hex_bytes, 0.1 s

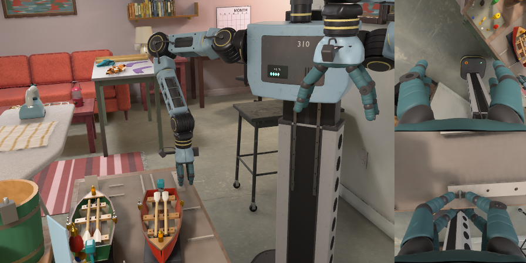R -71 635 1321, -1 100 0, -17 -1 99, 17, tips 19 -17 131, 19 17 131, -19 16 131, -19 -16 131. L 254 209 726, 0 100 0, -84 0 54, 112, tips 19 66 131, 19 -66 131, -19 -66 131, -19 66 131. Base. Camera 678, -1 32 95, 100 4 0

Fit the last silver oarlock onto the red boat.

800800800800800800D80800800800800800800800800800800800800800800800800800800000800800800800800800800800800800800800800800800
